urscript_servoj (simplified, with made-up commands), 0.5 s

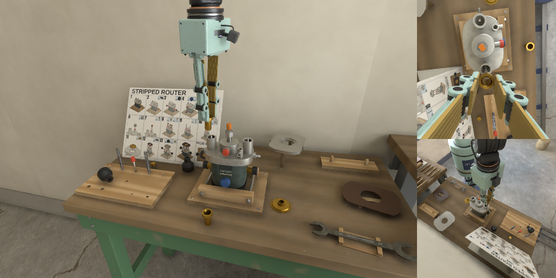R joints -1 30 114 2 33 152, 717 24 1035, 4 2 -100, -47 88 0, 29. Torso joints 161. Base. Camera 140 341 1276, 78 -43 -45, -50 -86 -6
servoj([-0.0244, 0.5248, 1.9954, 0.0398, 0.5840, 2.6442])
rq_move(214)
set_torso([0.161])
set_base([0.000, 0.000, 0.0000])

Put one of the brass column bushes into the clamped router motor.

servoj([-0.0255, 0.5494, 1.9868, 0.0079, 0.6016, 2.6747])
rq_move(227)
set_base([0.000, 0.000, -0.0001])
